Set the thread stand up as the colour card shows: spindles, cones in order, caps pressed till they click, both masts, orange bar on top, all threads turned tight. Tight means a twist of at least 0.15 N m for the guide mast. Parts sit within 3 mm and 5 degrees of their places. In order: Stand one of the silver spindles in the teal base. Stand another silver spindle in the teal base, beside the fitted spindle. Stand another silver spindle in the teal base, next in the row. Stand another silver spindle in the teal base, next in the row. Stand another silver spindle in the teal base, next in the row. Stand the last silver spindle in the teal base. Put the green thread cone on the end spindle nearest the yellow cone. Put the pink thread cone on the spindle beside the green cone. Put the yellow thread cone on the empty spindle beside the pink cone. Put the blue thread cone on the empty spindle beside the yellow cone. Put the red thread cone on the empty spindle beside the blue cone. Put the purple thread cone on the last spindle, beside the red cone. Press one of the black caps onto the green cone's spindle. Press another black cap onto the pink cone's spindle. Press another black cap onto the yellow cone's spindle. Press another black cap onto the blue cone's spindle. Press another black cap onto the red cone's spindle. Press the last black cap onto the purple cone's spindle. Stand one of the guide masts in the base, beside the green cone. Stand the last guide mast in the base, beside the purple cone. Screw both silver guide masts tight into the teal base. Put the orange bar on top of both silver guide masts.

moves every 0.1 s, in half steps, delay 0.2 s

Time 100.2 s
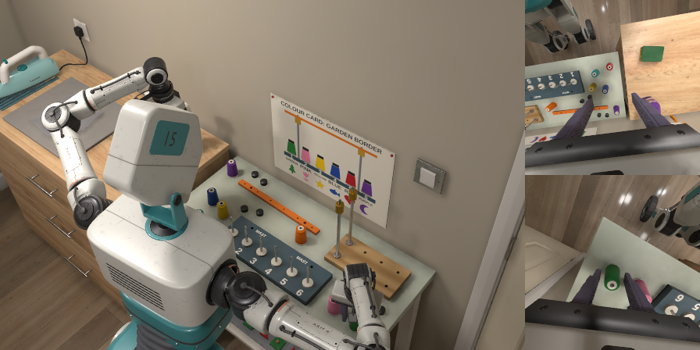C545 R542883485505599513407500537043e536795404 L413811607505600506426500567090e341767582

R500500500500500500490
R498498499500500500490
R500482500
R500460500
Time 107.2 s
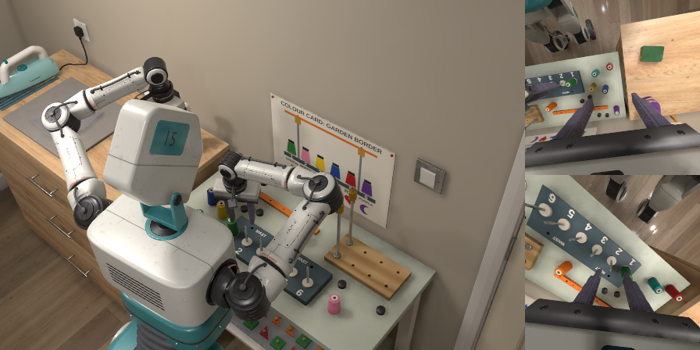C545 R464856559502599512402500520058e521774506 L413811607506600506426500567090e341767582

R576502430494500500500e560504423
R575502431493500501500e553502418
R575502431
R575502431496502500500
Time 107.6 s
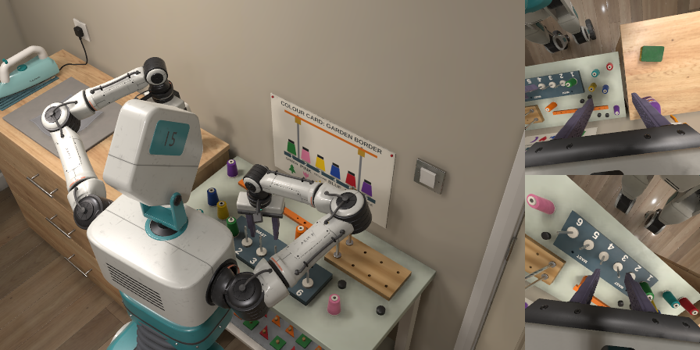C545 R481856543502600509402500520058e535773489 L413811607506600506426500567090e341767582

R576502430494502500500
R576502430494500500500
R575502431e520510398
R575502431496500500500
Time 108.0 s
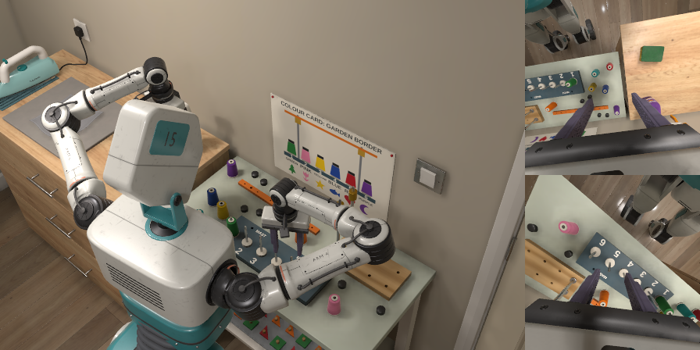C545 R498857527501600506402499521058e545775468 L413811607506600506426500567090e341767582

R574506431494500500500
R574514431494500500500
R568528439
R558548448496500498500
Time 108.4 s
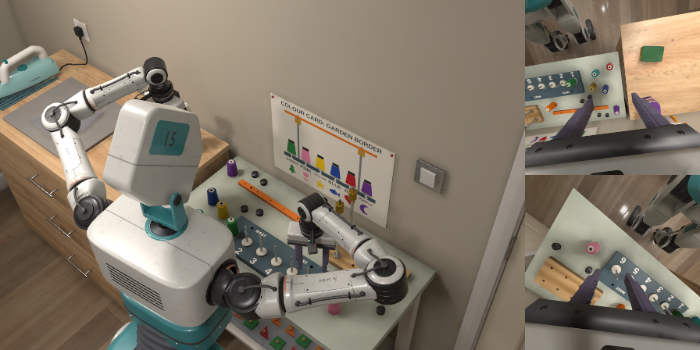C545 R514857512500600503402499520058e549780444 L413811607506600506426500567090e341767582

R540554465496500498500
R520548482
R507530494
R502512501
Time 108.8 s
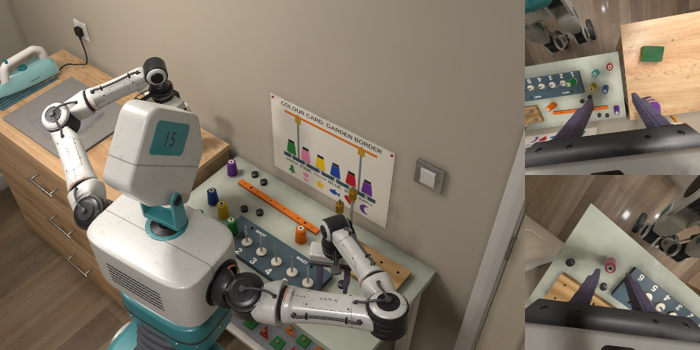C545 R527866500500600501402500520058e547787429 L413811607506600506426500567090e341767582

hold
hold
R498500499
hold
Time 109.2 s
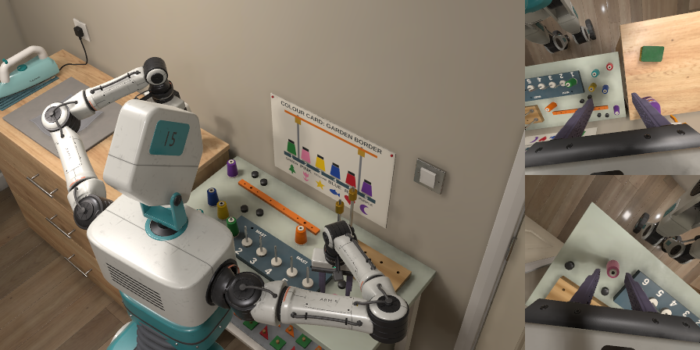C545 R528870500500600500402500520058e547788429 L413811607505600506426500567090e341767582

hold
hold
R499514497
R498530495
R499544497e502504512
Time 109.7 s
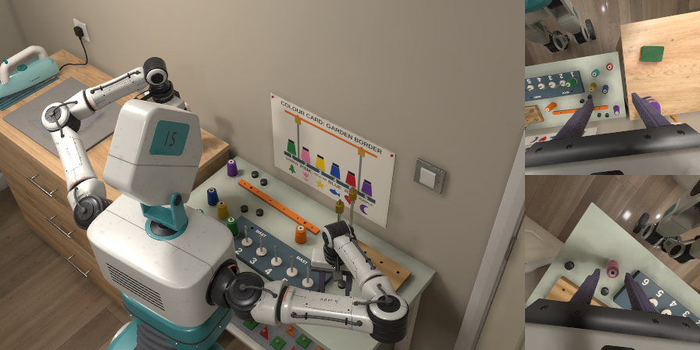C545 R527870500500600500402500520058e547788429 L413811607505600506426500567090e341767582

R500548500
R500540500500500500500
R500528500
R500514500
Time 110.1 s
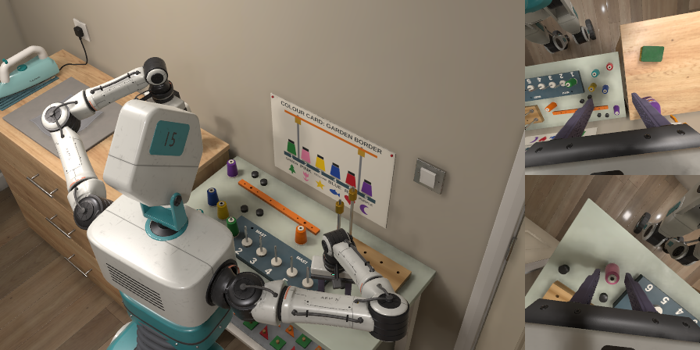C545 R527879499500600500402500520058e548789430 L413811607505600506426500567090e341767582

hold
hold
R500498500500500500460
R500500500500500500460
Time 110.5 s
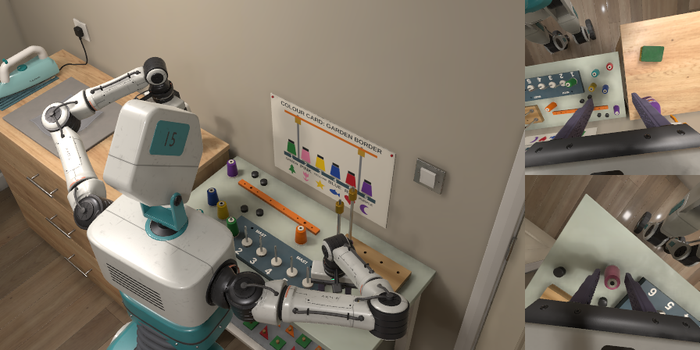C545 R527883499500600500402500520058e548790431 L413811607506600506426500567090e341767582

R500500500500500500460
hold
R500500500500500500460
R499500502500500500463
R500496500
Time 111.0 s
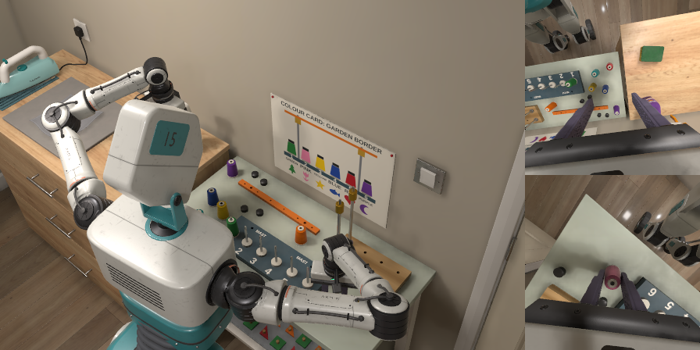C545 R527883499500600500402500520037e548790431 L413811607505600506426500567090e341767582

R500482500
R499462502
R492438503
R484418507500498500500
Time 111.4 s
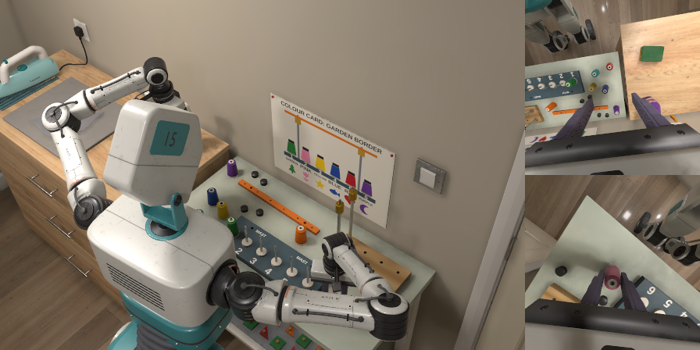C545 R527880499500600500402500520036e548790431 L413811607505600506426500567090e341767582

R462418515500496500500
R438430524499494502500e505462545
R422452533497490501500
R411472537498488499500
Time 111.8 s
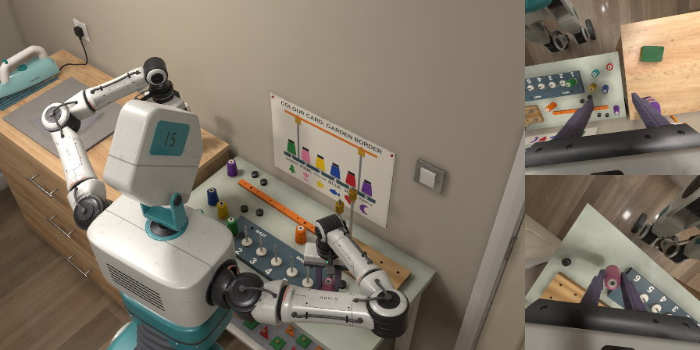C545 R521863502500600501402500518036e547786431 L413811607505600506426500567090e341767582

R407484542500490500500
R408488547501490503500
R413490555501488503500e481472609
R417490561501488503500e470472611
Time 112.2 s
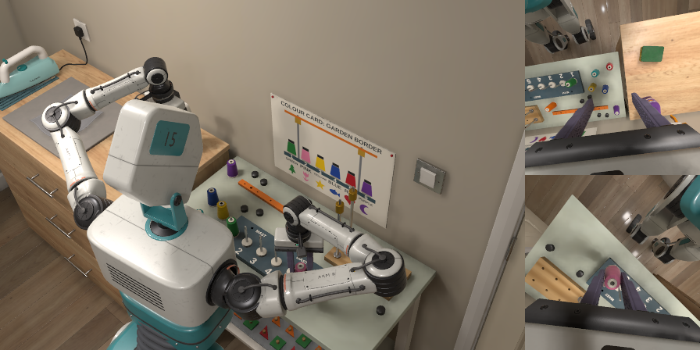C545 R501857510501600499401501510036e548778451 L413811607505600506426500567090e341767582

R423490568501488503500e461480607
R429490575501488503500e455488600
R435490579502488501500
R440488584502490501500
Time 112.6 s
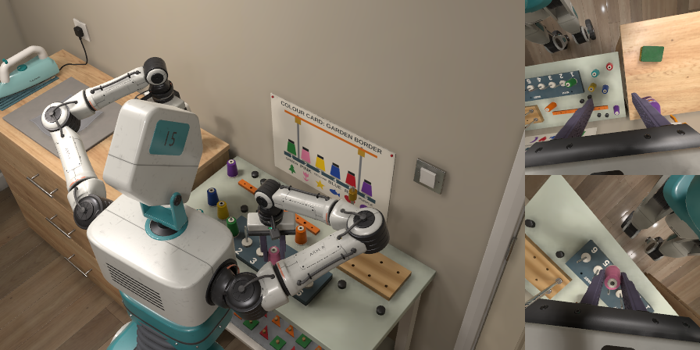C545 R483855524500600499400500501036e542772476 L413811607505600506426500567090e341767582

R449488589502490501500
R454490591502488501500
R459494589502488501500e443504561
R462498582502490501500
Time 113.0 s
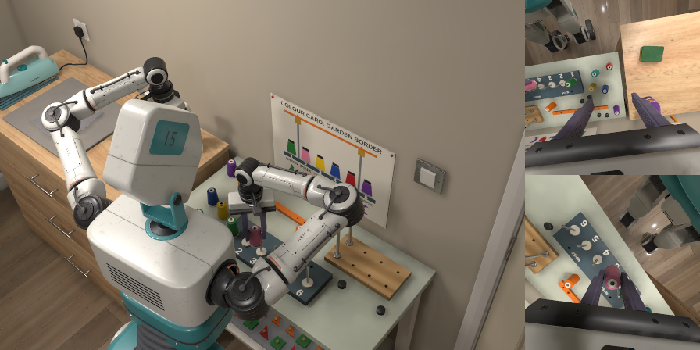C545 R471853544500600499400500493036e530771496 L413811607505600506426500567090e341767582

R475508561
R487516538503496499500
R497512518
R500504504
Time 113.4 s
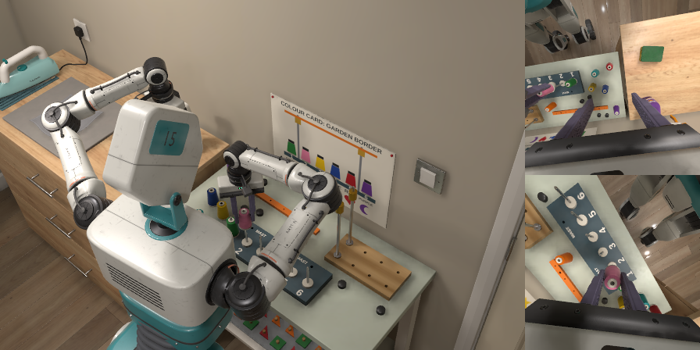C545 R463853559500600499401500487036e518774508 L413811607505600506426500567090e341767582

hold
hold
hold
R503508499
R502516496
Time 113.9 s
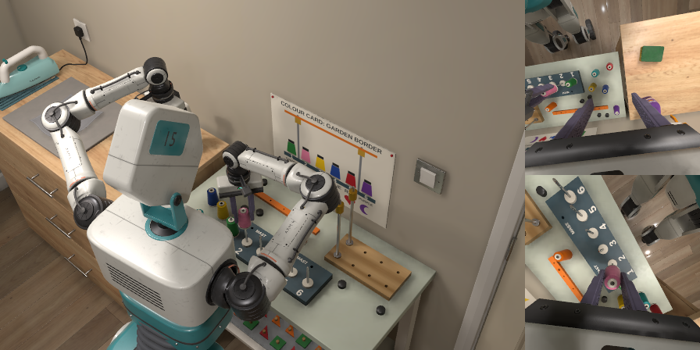C545 R463854560500600500401500486036e517775509 L413811607505600506426500567090e341767582

R501524498
R500530500
R500544500
R500556500e497524507
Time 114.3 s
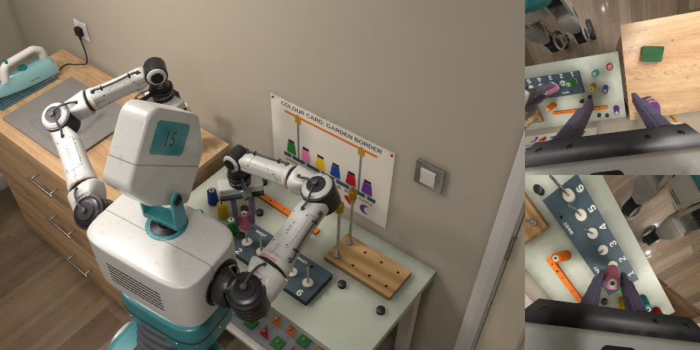C545 R463858560500600500401500486036e517776510 L413811607505600506426500567090e341767582

R500560500e497526507
R500556500e498524506
R500542500e498520504
R500524500
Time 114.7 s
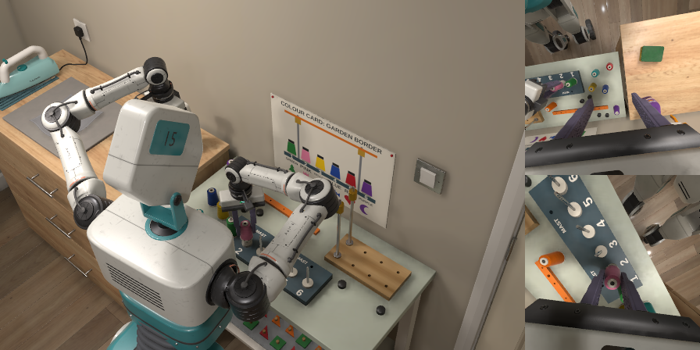C545 R463871560500600499401500486036e517782511 L413811607506600506426500567090e341767582

R500512500
hold
R500502500
hold
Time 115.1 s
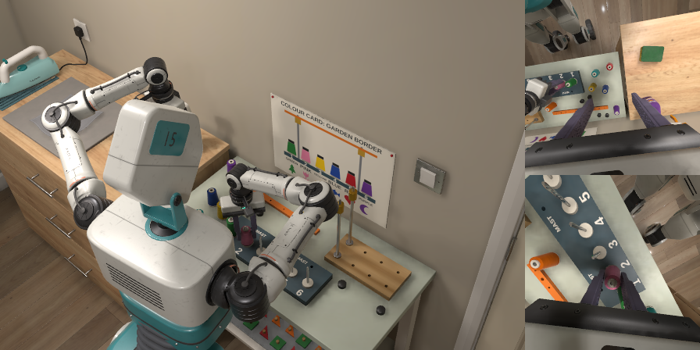C545 R463875560500600500401500486036e516785512 L413811607506600506426500567090e341767582

R500500500
hold
hold
hold
R500500500500500500512
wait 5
L500500500501500498468
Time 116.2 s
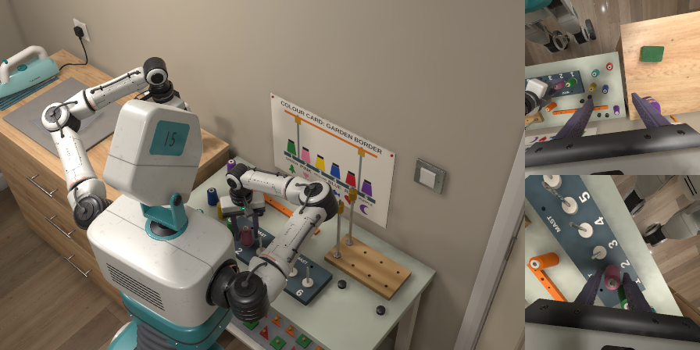C545 R463875560500600500401500486048e516785512 L413811607505600506426500567090e341767582

R500486500 L505498498500498500500
R500466500 L510498496500496500500
R500444500 L521520491499492502500
R503426499 L531550487497490501500
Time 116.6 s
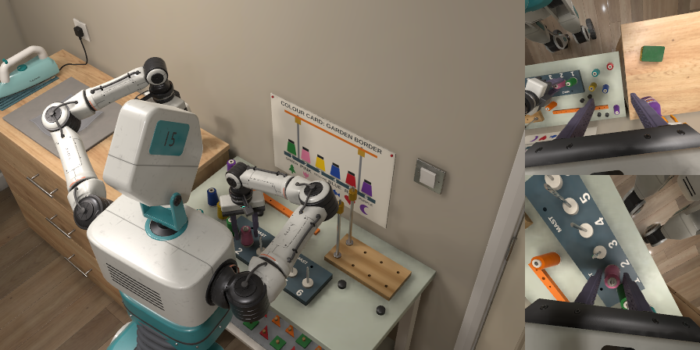C545 R463873560500600500401500486048e516785512 L414811607506600506425500566073e341767582

R516422493500504500500 L538572487497488503500
R535428484500508500540e529456466 L540582486497486503500
R555438471502512501540e545458449 L542588482497484501500
R571444464502516501540e554468438 L542588482497484501500
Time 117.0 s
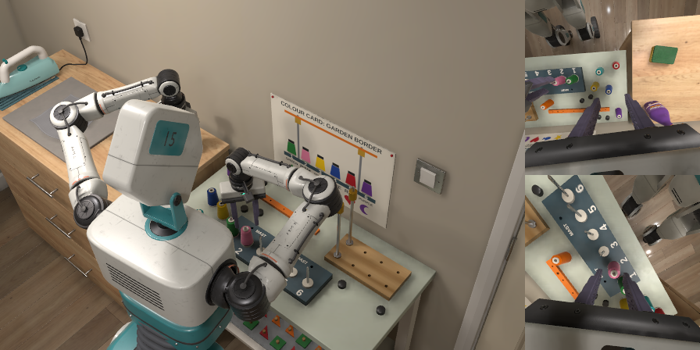C545 R466857559500600500401500488048e518777509 L421823604503600505420499560058e346769585

R577448460502516501538e554474431 L541588484497486501500
R579450459500518500500 L543588485496486500500
R581450460500518500500 L541588484496486500500e543522516
R579450461500518500500 L541588484498486499500e549522513
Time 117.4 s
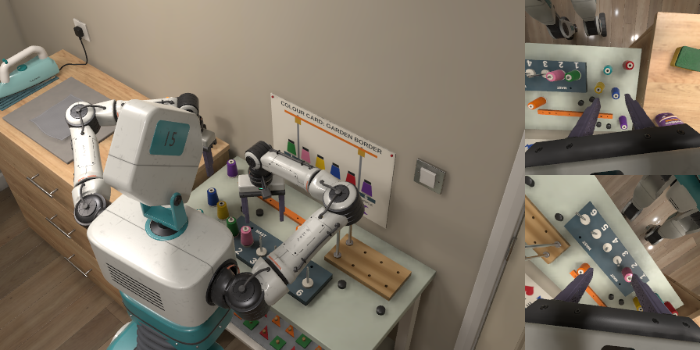C545 R481845551500600503400500499090e530769495 L430843600501600503413499550058e354773589

R579450461503518499500 L539584484498486499500
R579450459503518499500 L536580486497488501500
R581450460501518498500 L525564491498492499500
R581452460501516498500e518492430 L513546495500494500500
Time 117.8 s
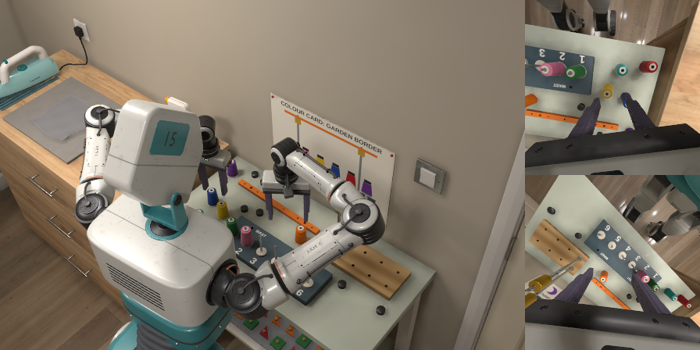C545 R499833542500600505401499513090e539766478 L439862597500600501408500540058e364778592

R579450459501516498500e513492432 L504524500
R579450459501518498500e511498435 L503506499501500498500
R581452460501518498500e509502441 L500500500
R579450461503518499500e505500446
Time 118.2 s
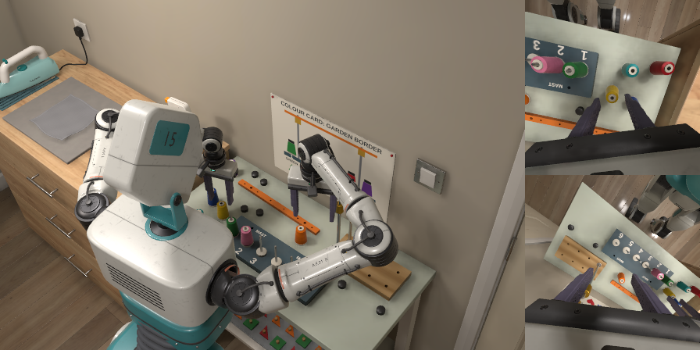C545 R517822533501600506404500526090e544765461 L442871596499600500407499537058e370783593

R576454462503518499500e502500453
R573460463501516498500
R557478471501512498500
R537498483501508498500
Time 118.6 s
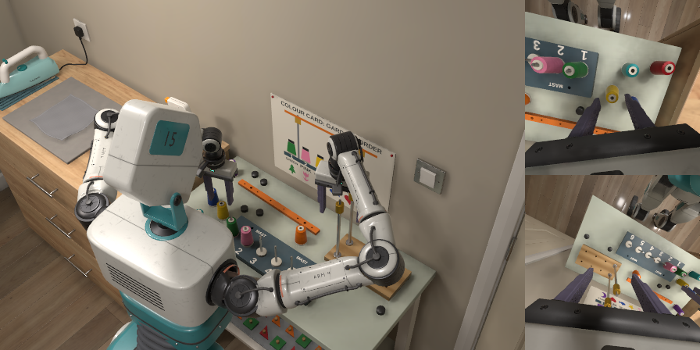C545 R534812524502600508408499539090e545766448 L442871596500600500407500537058e369783593

R519504490
R505502498498502499500
hold
hold
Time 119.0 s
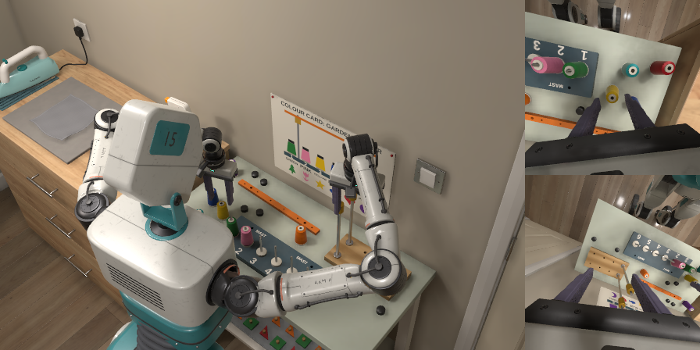C545 R541810520503600508410499544090e545767444 L442871596500600500407500537058e369783593

R500502500 L499514497
L500530496
L499544497
L500550500e510518502
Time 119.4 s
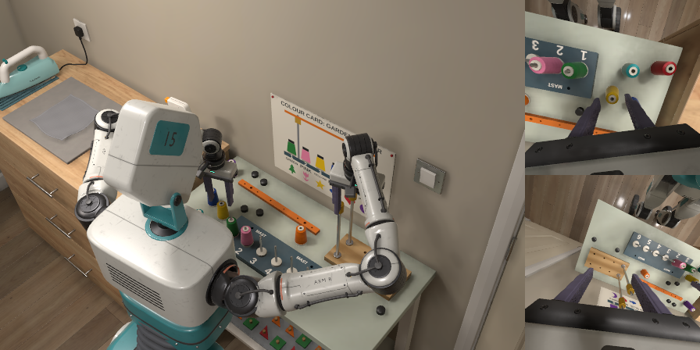C545 R541811520503600508410500544090e545767444 L442873595500600500407500537058e369784593

L500542500
L500526500
L500514500
L500504500
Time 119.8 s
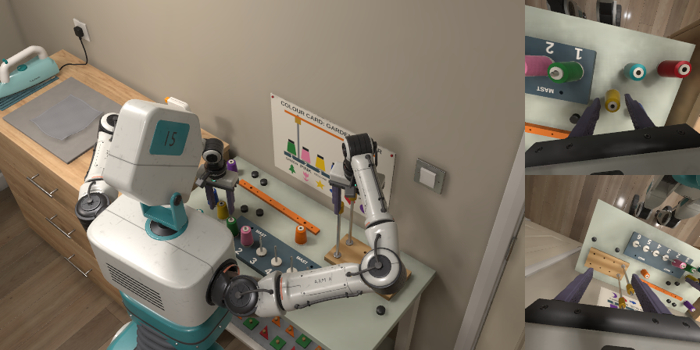C545 R541811520503600508410500544090e545767444 L442882595500600500407500537058e371788594

hold
L500498500500500500460
L500500500500500500460
L500500500500500500460
L500500500500500500460
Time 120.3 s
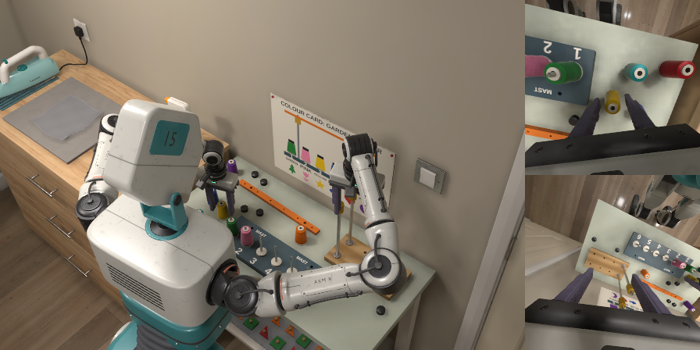C545 R541811520503600508410500544090e545767444 L442883595500600500407500537058e371789594

L500500500500500500463
hold
L500496500
L500480500
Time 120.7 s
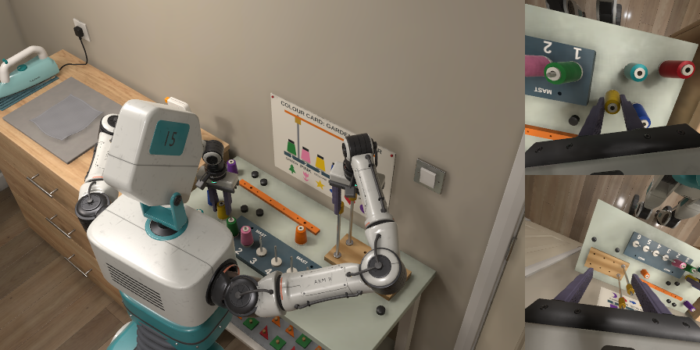C545 R541811520503600508410500544090e545767444 L442883595500600500407500537036e371789594

L503460499
L513436495500496500500
L529420488497492501500e517460496
L552426478497488501500
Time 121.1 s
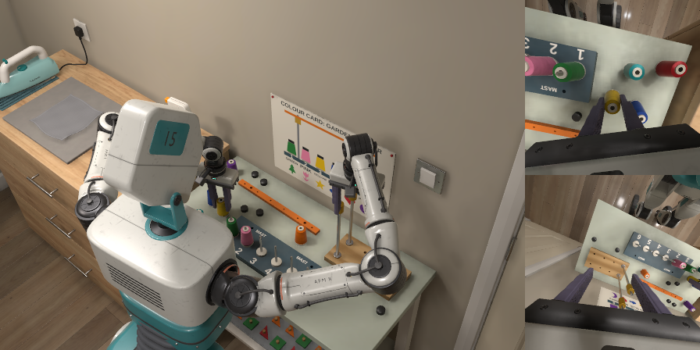C545 R541811520503600508410500544090e545767444 L442877595500600500407500537036e371787594

L576442468500482500500
L586462459500478500500
L586472449500476500500e585482483
L576476436500474500500e576480479
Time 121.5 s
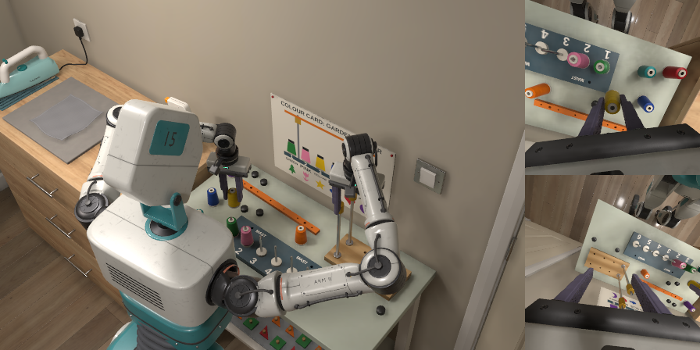C545 R541811520504600508410500544090e545767444 L455862589500600500403500526036e379780592

L563474424501474498500e566480477
L545474410501474498500
L530476404500474500500
L518480404498476499500
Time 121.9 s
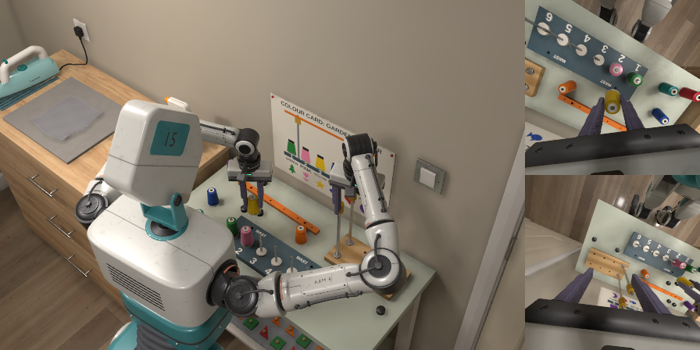C545 R541811520504600508410500544090e545767444 L471856574500600500400500506036e397776588

L509486409498478499500
L505500431498484499500
L502510458498490499500
L501508481
